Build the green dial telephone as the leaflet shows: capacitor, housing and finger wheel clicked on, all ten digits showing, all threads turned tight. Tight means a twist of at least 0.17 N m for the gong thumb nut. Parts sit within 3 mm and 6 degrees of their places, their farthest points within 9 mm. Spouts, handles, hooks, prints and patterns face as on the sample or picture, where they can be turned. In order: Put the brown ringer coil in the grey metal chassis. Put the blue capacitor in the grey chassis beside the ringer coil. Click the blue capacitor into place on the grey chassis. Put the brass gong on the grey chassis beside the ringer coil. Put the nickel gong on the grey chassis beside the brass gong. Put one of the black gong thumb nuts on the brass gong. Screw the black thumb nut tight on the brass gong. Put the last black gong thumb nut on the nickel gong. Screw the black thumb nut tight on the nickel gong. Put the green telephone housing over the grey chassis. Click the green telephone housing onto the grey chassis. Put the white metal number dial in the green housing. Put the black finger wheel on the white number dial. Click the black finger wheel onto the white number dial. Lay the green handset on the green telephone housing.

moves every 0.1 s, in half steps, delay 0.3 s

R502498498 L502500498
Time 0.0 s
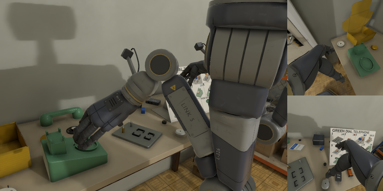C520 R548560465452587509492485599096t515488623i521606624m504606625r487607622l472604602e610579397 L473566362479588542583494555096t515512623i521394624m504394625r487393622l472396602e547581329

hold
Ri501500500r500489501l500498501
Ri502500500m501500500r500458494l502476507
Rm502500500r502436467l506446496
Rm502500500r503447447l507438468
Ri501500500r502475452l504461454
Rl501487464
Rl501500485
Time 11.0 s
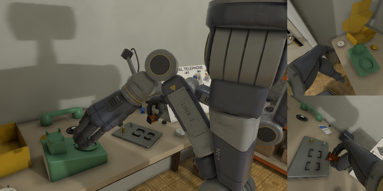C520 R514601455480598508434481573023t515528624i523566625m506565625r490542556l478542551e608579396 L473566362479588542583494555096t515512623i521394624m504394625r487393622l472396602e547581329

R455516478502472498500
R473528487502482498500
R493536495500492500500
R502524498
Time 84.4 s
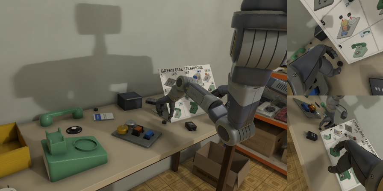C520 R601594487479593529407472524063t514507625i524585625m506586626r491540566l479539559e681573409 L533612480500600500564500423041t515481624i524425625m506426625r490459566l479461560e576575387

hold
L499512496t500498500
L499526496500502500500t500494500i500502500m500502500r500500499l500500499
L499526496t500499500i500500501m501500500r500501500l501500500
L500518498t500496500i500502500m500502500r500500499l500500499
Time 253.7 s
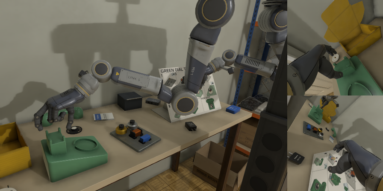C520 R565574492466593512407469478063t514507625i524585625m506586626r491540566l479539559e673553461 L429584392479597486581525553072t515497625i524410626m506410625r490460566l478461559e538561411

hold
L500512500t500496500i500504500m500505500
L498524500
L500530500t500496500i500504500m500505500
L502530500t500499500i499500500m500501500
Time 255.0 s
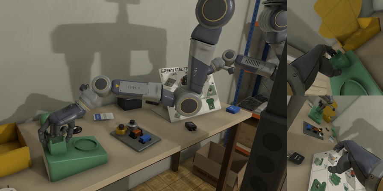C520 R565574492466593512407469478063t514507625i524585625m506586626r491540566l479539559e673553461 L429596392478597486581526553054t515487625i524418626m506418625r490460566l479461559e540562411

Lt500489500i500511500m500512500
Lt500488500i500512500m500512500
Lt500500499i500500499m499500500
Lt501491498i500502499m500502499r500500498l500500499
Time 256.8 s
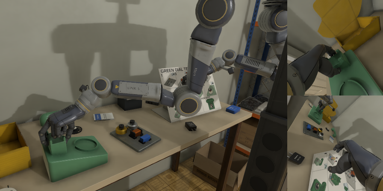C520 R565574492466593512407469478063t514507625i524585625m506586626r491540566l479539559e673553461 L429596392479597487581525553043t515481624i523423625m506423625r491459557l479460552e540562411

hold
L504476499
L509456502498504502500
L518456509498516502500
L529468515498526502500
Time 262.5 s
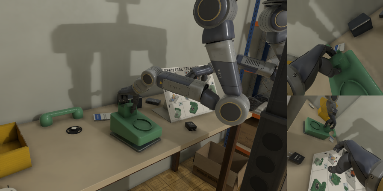C520 R565574492466593512407469478063t514507625i524585625m506586626r491540566l479539559e673553461 L485592458486598510568517429043t515483624i524424625m506424625r490457556l478458551e571558389

L502506500
L502508498
L499504496
L497498492
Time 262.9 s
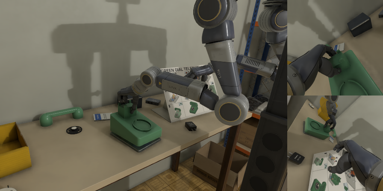C520 R565574492466593512407469478063t514507625i524585625m506586626r491540566l479539559e673553461 L485593458487599511568517429043t515483624i524424625m506424625r490457556l478458551e571558389

L495498493
L495498495502500498500
L497500494503498495500
L497502492505498495500t502466490m500516496
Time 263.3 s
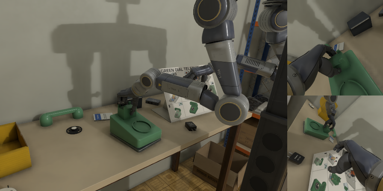C520 R565574492466593512407469478063t514507625i524585625m506586626r491540566l479539559e673553461 L484594457487599510568517429043t515483624i524424625m506424625r490457556l478458551e571558389

L499502492503500495500
L501500494502500498500
L505498493502500498500
L507498493
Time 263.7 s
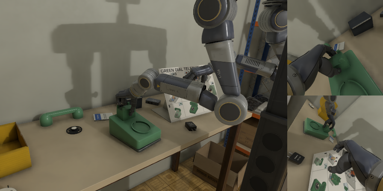C520 R565574492466593512407469478063t514507625i524585625m506586626r491540566l479539559e673553461 L483595456490599513569517430043t515483624i524424625m506424625r490457556l478458551e571559390

L507498493t502467491i499516497m499515496
L507500493500500502500i499515497
L507500493503500504500t502468491
L507502493m499514496
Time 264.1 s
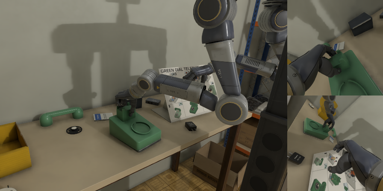C520 R565574492466593512407469478063t514507625i524585625m506586626r491540566l479539559e673553461 L483595455491599514569517430043t515483624i524425625m507424625r490457556l478458551e571558390

L505504495502502502500t502469491
L503504495t502468491
L503506495500500500500t502466489i499517496m500516495
Lt502464488i498518496m500517495
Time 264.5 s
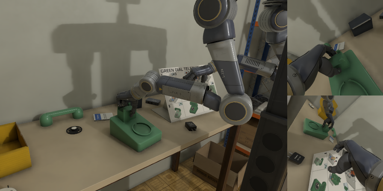C520 R565574492466593512407469478063t514507625i524585625m506586626r491540566l479539559e673553461 L484595454488598517569520430043t515482625i524424625m506424625r490457556l478458551e574557388

Lt503463488
L502506498t503462487i498520495m499518494
Lm499519494
hold
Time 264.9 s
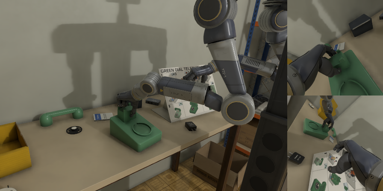C520 R565574492466593512407469478063t514507625i524585625m506586626r491540566l479539559e673553461 L485595454487598518569521430043t515482624i524424625m506424625r490457556l478458551e574557387

L500498498500500500500
hold
hold
hold
L502498498
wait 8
Lt501479496i499510499m500510498
Lt500499500i500501500m500501500
Lt500501500i500499500m500499500
Lt500502500i500497500m500497500
Lt500503500i500496500m500497500
Lt500509499i500492500m500492500r500501502l500501501
Lt500507500r500501504l501503503
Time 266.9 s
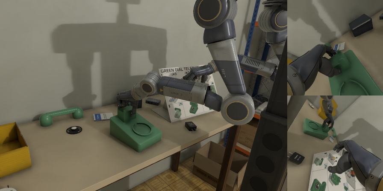C520 R565574492466593512407469478063t514507625i524585625m506586626r491540566l479539559e673553461 L484595454487598517569521430048t516485625i524422625m506422625r490457556l478458551e574557388

Lt500504500i500498500m500497500l500501504
Li500501500r500501507l501502504
Lt500499500r500501505l501501506
L502496500t500499500r500501505
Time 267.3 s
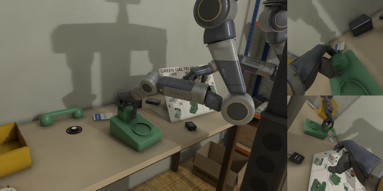C520 R565574492466593512407469478063t514507625i524585625m506586626r491540566l479539559e673553461 L484595454487598517569521430062t515492625i524415625m506415625r490458559l478460553e574557388

L502490500l500500503
L502478498
L502464498
L500460498
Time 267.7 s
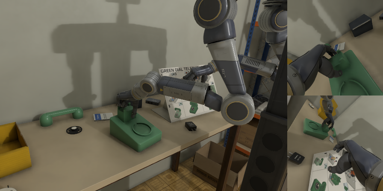C520 R565574492466593512407469478063t514507625i524585625m506586626r491540566l479539559e673553461 L485594454487598517569521430060t515491625i524416626m506416625r490460565l479461559e574557388

L500464500
L500474500500500498500
hold
L502498498
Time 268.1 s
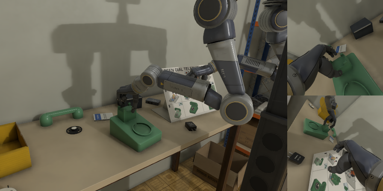C520 R565574492466593512407469478063t514507625i524585625m506586626r491540566l479539559e673553461 L485587454487598518568522430060t515491625i524416626m506416625r490460566l478461559e574557388

hold
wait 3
L500500498
hold
hold
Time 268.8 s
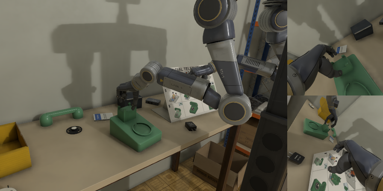C520 R565574492466593512407469478063t514507625i524585625m506586626r491540566l479539559e673553461 L485585454488598517569521430060t515491625i524416626m506416625r490460566l478461559e573558389

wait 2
Le496500491
hold
Lt500498500i500502500m500503500e493498485
L507498493500496502500t500496500i500505500m500505500
L514498487500492502500t500496500m500505500
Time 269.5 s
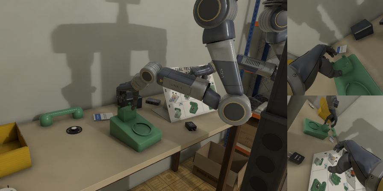C520 R565574492466593512407469478063t514507625i524585625m506586626r491540566l479539559e673553461 L485585454488598517569521430060t515491625i524416626m506416625r490460566l478461559e572558388

L517496483501490504500t499496500i500505500m500505500
L521496480501488504500t499496500i500505500m500505500
L523500480500488502500t500496500i500505500m500505500
L521500480500488502500t500496500i500505500m500505500
